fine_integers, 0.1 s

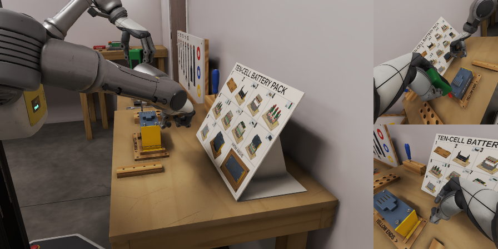R 544 -200 117, -13 49 -86, 97 26 0, 5, tips 17 35 122, 18 66 124, 7 46 80, -11 43 71. L 462 -12 281, 0 -1 -100, -87 49 -1, 36, tips 14 -24 134, 24 -76 136, 6 -76 135, -12 -70 131. Base. Camera 419 -1038 448, 18 91 -36, 98 -21 -2
54436,-20012,11666,-16393,-21314,-4392,475,1720,3547,12206,1840,6637,12367,663,4646,8012,-1065,4347,7112,46202,-1226,28150,15895,-27072,180,3598,1423,-2401,13378,2391,-7648,13557,644,-7590,13483,-1195,-6976,13095,0,0,0

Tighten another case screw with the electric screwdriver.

54465,-20054,11646,-16390,-21305,-4391,498,1695,3508,12202,1845,6624,12353,655,4669,8048,-1066,4347,7122,46170,-1282,27616,15657,-27203,108,2107,1720,-5671,12364,2303,-5643,13003,663,-6607,13196,-1104,-6668,13010,-18,0,0
